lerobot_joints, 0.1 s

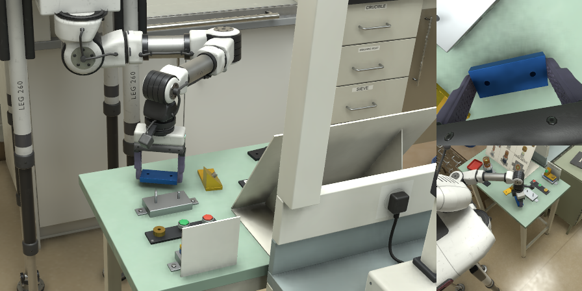R joints -82 92 84 129 84 94 156, 594 109 28, 0 0 -100, -40 -92 0, 85. Torso joints 588. Camera 1990 -285 908, -82 31 -48, 33 94 5
{"j1.pos": -81.6, "j2.pos": 92.2, "j3.pos": 83.8, "j4.pos": 129.1, "j5.pos": 84.3, "j6.pos": 93.7, "j7.pos": 155.6, "grip.pos": 78, "t1.pos": 588.4}

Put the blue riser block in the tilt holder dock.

{"j1.pos": -77.9, "j2.pos": 95.4, "j3.pos": 80.3, "j4.pos": 123.6, "j5.pos": 80.0, "j6.pos": 95.4, "j7.pos": 146.7, "grip.pos": 70, "t1.pos": 588.5}
